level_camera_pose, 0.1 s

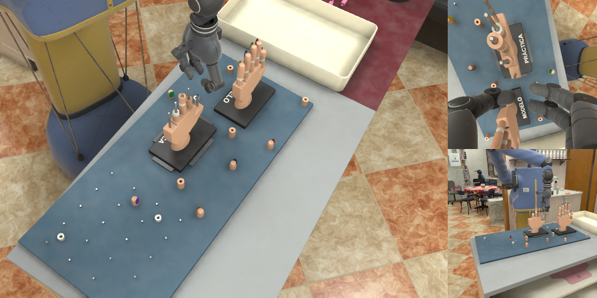R -8 914 757, -3 100 0, -61 -2 80, 19, tips 0 -22 159, 15 20 161, -15 20 160. Camera 1101, 5 85 52, 100 -6 0
R498728439497600500439498580019t500500500i500500500m500500500

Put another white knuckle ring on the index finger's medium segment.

R498740446498600499439499579019i500499500
